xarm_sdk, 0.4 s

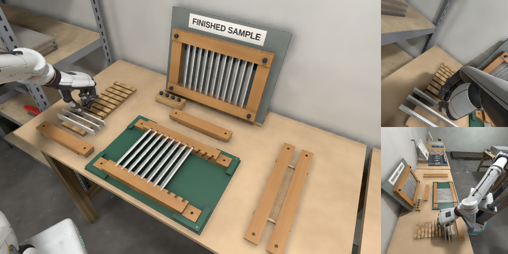R 373 555 71, -1 0 -100, 90 43 -1, 8, tips 21 52 176, 34 81 178, 9 81 178, -14 57 94, -31 56 85. Base. Camera 283 -320 736, 40 58 -71, 82 -57 0
arm.set_servo_cartesian([373.0, 554.7, 70.9, -179.6, -0.1, 115.2])
arm.set_gripper_position(51)
arm.move_thumb(21.2, 51.6, 176.1)
arm.move_index(33.7, 80.8, 178.2)
arm.move_middle(9.0, 81.3, 178.3)
arm.move_ring(-13.9, 57.2, 93.9)
arm.move_little(-30.5, 55.6, 84.7)
base.move(0.0, 0.0, 0.0)

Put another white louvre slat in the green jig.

arm.set_servo_cartesian([374.4, 554.8, 65.7, -179.6, 0.0, 115.7])
arm.set_gripper_position(52)
arm.move_thumb(21.3, 51.7, 176.2)
arm.move_index(33.6, 80.0, 178.2)
arm.move_ring(-13.9, 57.3, 93.2)
arm.move_little(-29.9, 55.2, 84.0)
base.move(0.0, 0.1, 0.0)
